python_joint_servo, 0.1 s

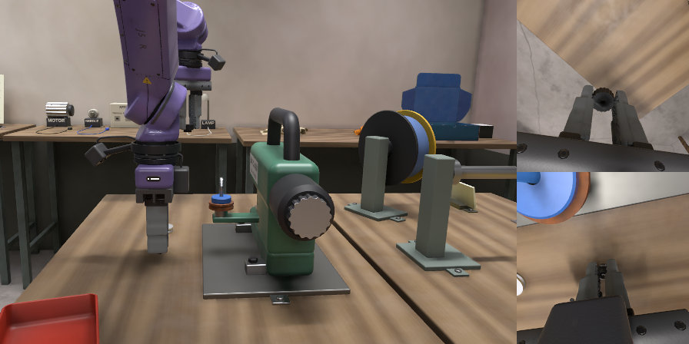R joints 111 7 39 96 -53 -50 104, 459 -51 28, 0 0 -100, -38 -93 0, 11. L joints 122 17 23 67 -12 -74 138, 623 258 176, 0 0 -100, -98 -21 0, 25. Torso joints 774. Base. Camera 273 -668 262, 49 85 -19, 87 -49 3
right.servo_j([1.941, 0.117, 0.681, 1.682, -0.919, -0.875, 1.820])
right.gripper.move(0.011)
left.servo_j([2.136, 0.303, 0.403, 1.172, -0.211, -1.290, 2.403])
left.gripper.move(0.025)
torso.move(0.774)
base.move(0.000, 0.000, 0.000)

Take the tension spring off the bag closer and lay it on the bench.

right.servo_j([1.912, 0.114, 0.678, 1.669, -0.951, -0.863, 1.831])
right.gripper.move(0.000)
left.gripper.move(0.000)
